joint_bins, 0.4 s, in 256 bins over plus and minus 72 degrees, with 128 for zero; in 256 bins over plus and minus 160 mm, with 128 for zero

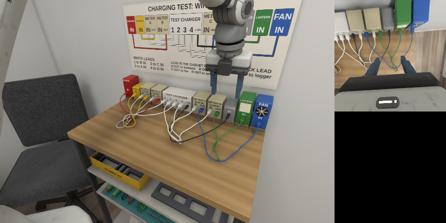R joints 64 26 92 4 53 -24, 331 -525 179, 12 -12 -99, -68 -74 0, 60. Torso joints 426. Base. Camera -108 -260 398, 85 -16 -50, -21 -98 -5

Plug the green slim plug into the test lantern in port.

128 123 132 128 129 128 139 128 128 128 128
